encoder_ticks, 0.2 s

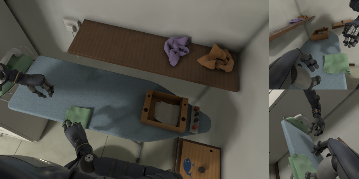R joints 21 41 -92 127 -45 -47 66, 293 26 969, 44 31 -84, 50 69 52, 52, tips 15 14 124, 24 80 125, 7 80 125, -10 40 66, -22 39 59. L joints 27 61 -50 96 123 -53 -58, 424 205 998, -22 -42 -88, -46 84 -29, 17, tips 15 -31 124, 24 -63 126, 6 -63 125, -10 -40 66, -21 -39 60. Torso joints 868. Base. Camera 120 -253 1833, 47 5 -88, 22 -97 7
2282,2511,999,3494,1531,1516,2799,52,15,14,124,24,80,125,7,80,125,-10,40,66,-22,39,59,2361,2744,1480,3141,3444,1448,1389,17,15,-31,124,24,-63,126,6,-63,125,-10,-40,66,-21,-39,60,868,0,0,2048

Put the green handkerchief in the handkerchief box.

2205,2528,1036,3432,1295,1582,2999,51,15,14,124,24,80,125,6,80,125,-10,40,65,-21,39,60,2373,2757,1465,3163,3415,1474,1461,17,15,-31,125,24,-63,126,6,-63,126,-10,-40,66,-21,-39,60,868,0,0,2048
